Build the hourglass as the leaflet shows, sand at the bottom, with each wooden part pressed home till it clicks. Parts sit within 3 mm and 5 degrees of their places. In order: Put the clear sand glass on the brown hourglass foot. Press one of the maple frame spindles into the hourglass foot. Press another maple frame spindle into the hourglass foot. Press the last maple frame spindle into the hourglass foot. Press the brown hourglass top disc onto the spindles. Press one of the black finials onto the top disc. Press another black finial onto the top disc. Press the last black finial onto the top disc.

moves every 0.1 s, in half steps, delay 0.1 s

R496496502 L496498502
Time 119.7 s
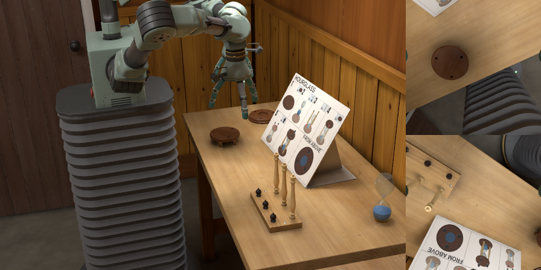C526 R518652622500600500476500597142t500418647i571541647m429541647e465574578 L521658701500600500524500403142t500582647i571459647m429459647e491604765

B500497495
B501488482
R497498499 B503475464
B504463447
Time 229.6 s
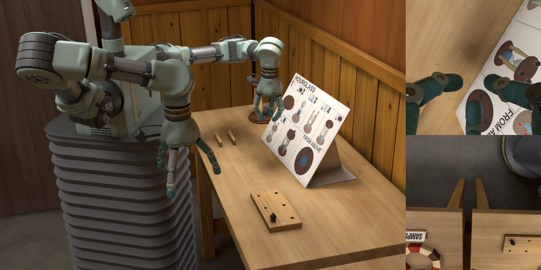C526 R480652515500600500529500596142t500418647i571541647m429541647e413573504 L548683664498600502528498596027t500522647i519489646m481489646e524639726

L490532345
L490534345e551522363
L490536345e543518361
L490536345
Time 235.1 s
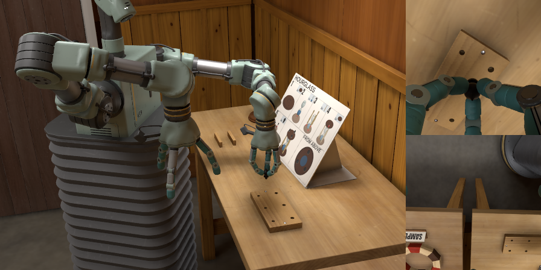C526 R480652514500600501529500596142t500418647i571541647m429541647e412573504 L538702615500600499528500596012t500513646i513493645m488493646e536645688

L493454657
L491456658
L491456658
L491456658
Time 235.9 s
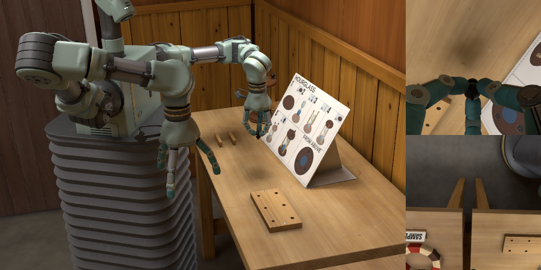C526 R480652515500600500529500596142t500418647i571541647m429541647e413573504 L537689662500600499528501596012t500513646i513493645m488493646e520635733

L494458658
L493460657
L495460657
L495462657
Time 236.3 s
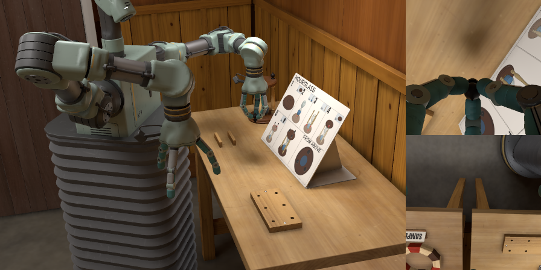C526 R480651515500600500529500596142t500418647i571541647m429541647e413573504 L536683686500600499528501596012t500513646i513493645m488493646e503630751

L498464658
L498466658
L500468657i477510486m521514485
L503470658
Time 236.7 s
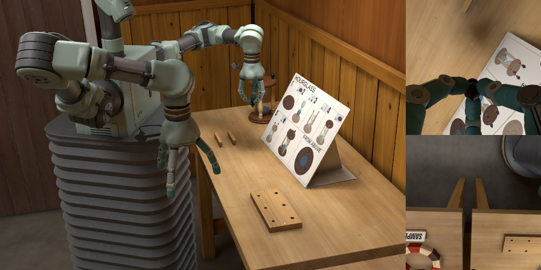C526 R480651515500600500529500596142t500418647i571541647m429541647e413573504 L536678710500600499528501596012t500513646i513493645m488493646e486628762

L505472659
L505474659
L508478660
L510482659
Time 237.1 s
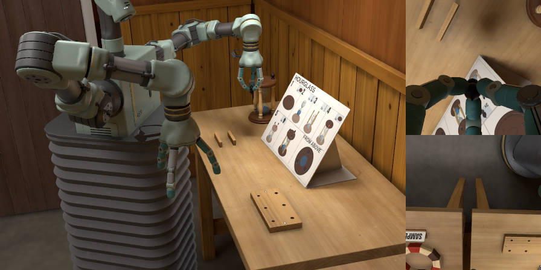C526 R480651515500600500529500596142t500418647i571541647m429541647e413573504 L538674734500600499528501596012t500513646i512493645m488493646e475628767

L514488659
L516492658
L519496659
L521498658
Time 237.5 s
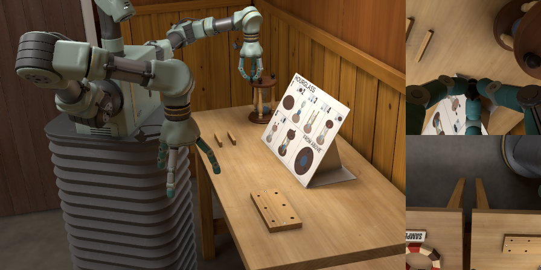C526 R480651515500600500529500596142t500418647i571541647m429541647e413573504 L540672758500600499528501596012t500513646i512493645m488493646e472627768

L521502651
L521506638
L517508608
L513506579
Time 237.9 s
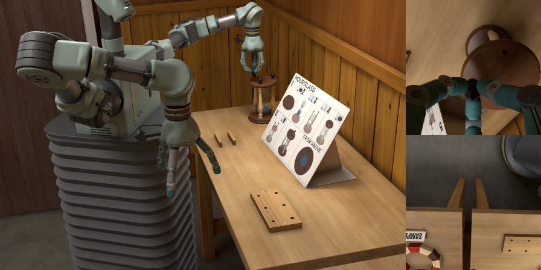C526 R480651515500600500529500596142t500418647i571541647m429541647e413573504 L544673781500600499528501596012t500513646i512493645m488493646e477627766

L508502546
Li478511486m522513485
hold
hold
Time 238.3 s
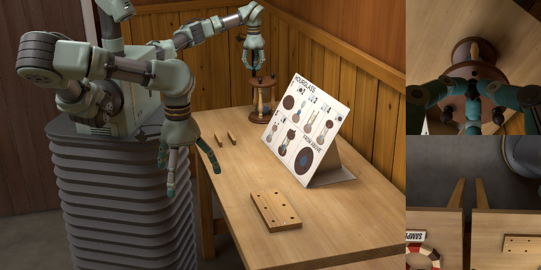C526 R480651515500600500529500596142t500418647i571541647m429541647e413573504 L545674789500600499528501596012t500513646i512493645m488493646e481628764

hold
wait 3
L497496495
hold
L497496495
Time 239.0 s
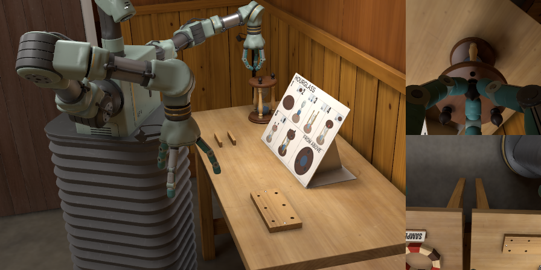C526 R480651515500600500529500596142t500418647i571541647m429541647e413573504 L546674789500600500528500596012t500513646i512493645m488493646e480628765

hold
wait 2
L499502498
L499506498503500501500
L499510498
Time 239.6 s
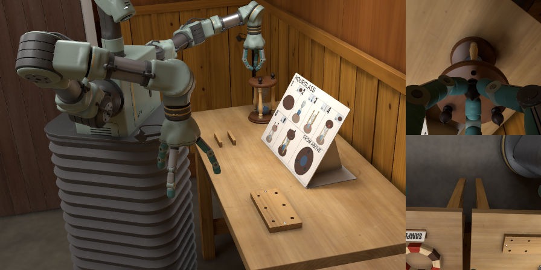C526 R480651515500600500529500596142t500418647i571541647m429541647e413573504 L546674788500600500528500596012t500513646i512493645m488493646e480628765

L497512499504500503500
L497512499
L497512499504500503500
L497512499
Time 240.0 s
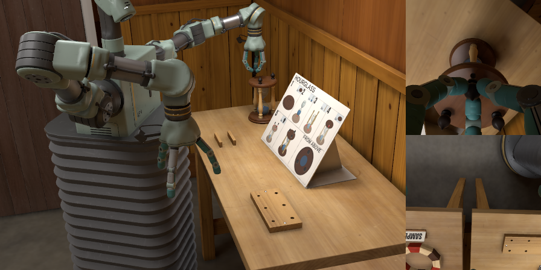C526 R480651515500600500529500596142t500418647i571541647m429541647e413573504 L546676788499600501528499596012t500513646i512493645m488493646e481628764

L499510498
L497508499
L497508499
L497508499
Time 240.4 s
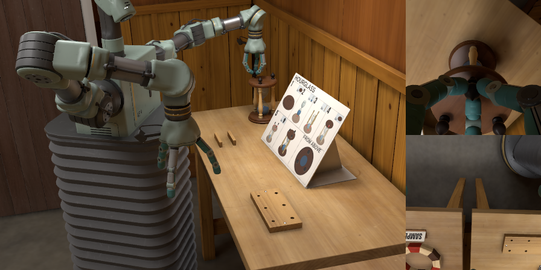C526 R480651515500600500529500596142t500418647i571541647m429541647e413573504 L546679789498600502528498596012t500513646i512493645m488493646e481628764

L496508497
hold
hold
hold
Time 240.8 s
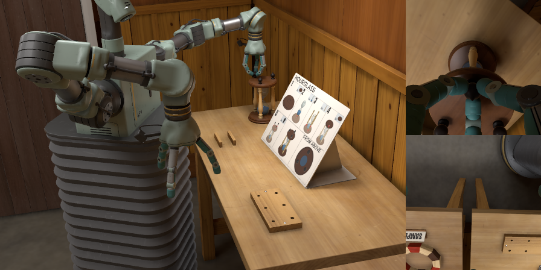C526 R480651515500600500529500596142t500418647i571541647m429541647e413573504 L546680789498600502528498596012t500513646i512493645m488493646e480628765

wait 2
L499498498
L499502498
L499506498
L496508497
L496512497
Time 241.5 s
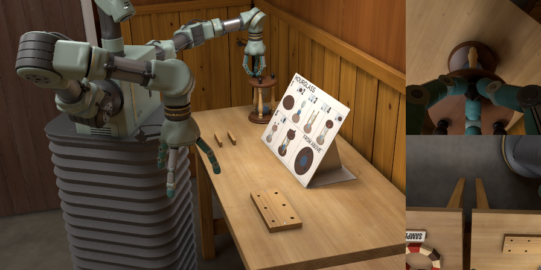C526 R480651515500600500529500596142t500418647i571541647m429541647e413573504 L546681789498600502528498596012t500513646i513493645m488493646e480628765

L499514498
L499518498
L498498501500500500500
Li479512486
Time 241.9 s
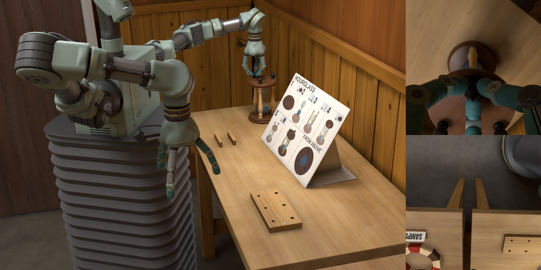C526 R480652515500600500529500596142t500418647i571541647m429541647e413573504 L546681789499600503528498596011t500513646i513493645m488493645e480628765

hold
L499498498
hold
hold
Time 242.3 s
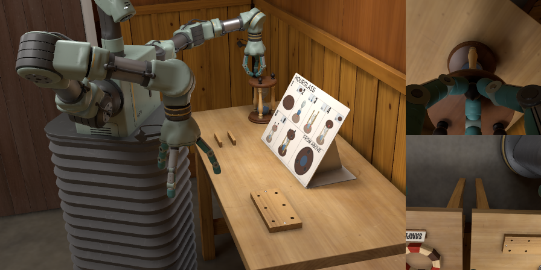C526 R480651515500600500529500596142t500418647i571541647m429541647e413573504 L546681789499600502528498596012t500513646i513493645m488493645e480628765

Lt500484491i479511487m520512487
Lt500492496i489506494m510506494
L498496496t500501500i500500501m500500501
Lt500502500i501499500m499499500
L499494498t500502500i502499500m498499500
L497484499t500503499i503498499m497498499
L497470499m497498500
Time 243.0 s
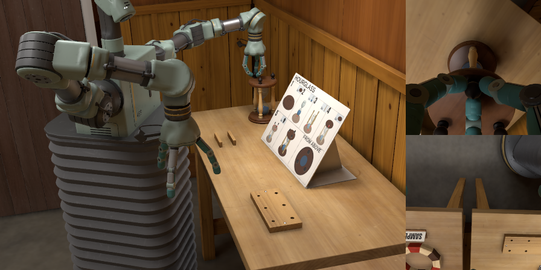C526 R480651515500600500529500596142t500418647i571541647m429541647e413573504 L546681788498600502528498596017t500516646i516492646m486492646e480628765

L495446496t500502500i502498500
L491424491t500503501m498499501
L478400475t500503501m498499501
L466386459497500499500i501499501m498499501
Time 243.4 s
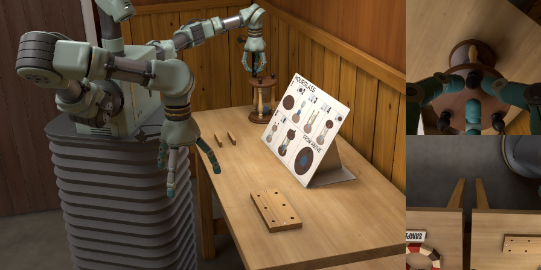C526 R480651515500600500529500596142t500418647i571541647m429541647e413573504 L545673788499600502528498596023t500520646i518490645m483491646e480627765

L452394446i501499501
L445412436t500501500m498499500
L440440432497500499500m499499500
L435470430497500499500e435488518
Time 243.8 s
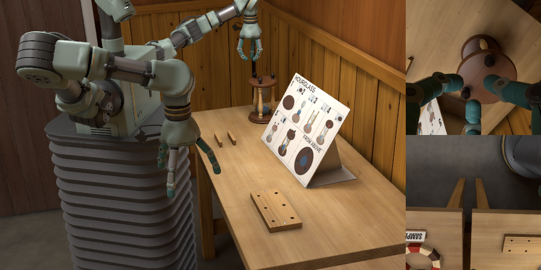C526 R480651515500600500529500596142t500418647i571541647m429541647e413573504 L539658780499600502528499596027t500521646i519490646m482490646e475626767

L438496435e430484518
L449516450497500499500e438490516
L466524464e455492509
hold
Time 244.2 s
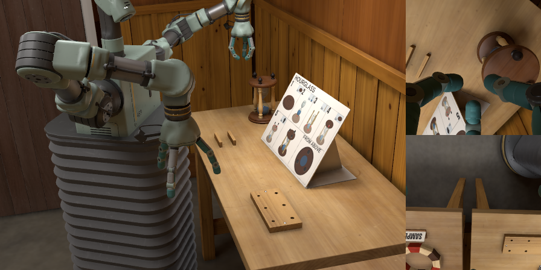C526 R480651515500600500529500596142t500418647i571541647m429541647e413573504 L531657771500600501528499596027t500522646i519490646m481489646e464624769

hold
hold
L497500499
hold
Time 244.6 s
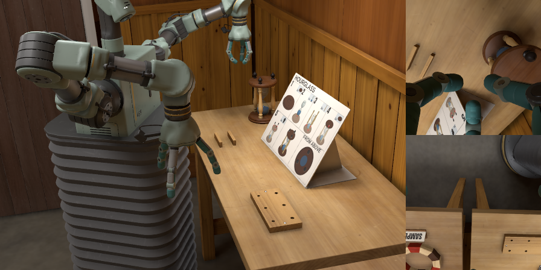C526 R480651515500600500529500596142t500418647i571541647m429541647e413573504 L529659770500600500528500596027t500522646i519490646m481489646e463624770

hold
hold
hold
hold
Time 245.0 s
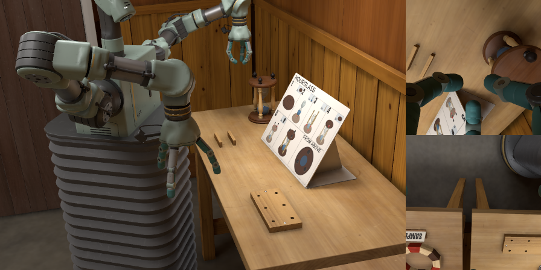C526 R480651515500600500529500596142t500418647i571541647m429541647e413573504 L529660770500600500528500596027t500522646i519490646m481489646e463624770

hold
hold
hold
hold
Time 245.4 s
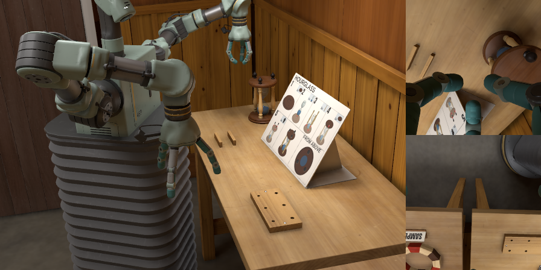C526 R480651515500600500529500596142t500418647i571541647m429541647e413573504 L529660770500600500528500596027t500522646i519490646m481489646e463624770

done
